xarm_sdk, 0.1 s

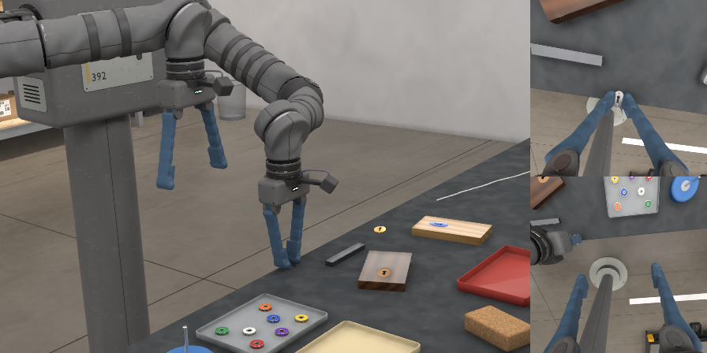R 509 -146 212, 0 0 -100, 16 -99 0, 124. L 563 19 15, 0 0 -100, 9 -100 0, 14. Camera 1543 -986 591, -69 67 -28, 71 71 -4
right.set_servo_cartesian([508.6, -146.5, 212.1, -180.0, 0.0, 9.2])
right.set_gripper_position(850)
left.set_servo_cartesian([562.7, 18.9, 14.5, -179.8, 0.1, 5.1])
left.set_gripper_position(96)

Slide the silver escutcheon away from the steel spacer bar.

right.set_servo_cartesian([508.7, -146.4, 212.0, -180.0, 0.0, 9.2])
left.set_servo_cartesian([559.5, 18.9, 12.5, -179.9, 0.2, 5.1])
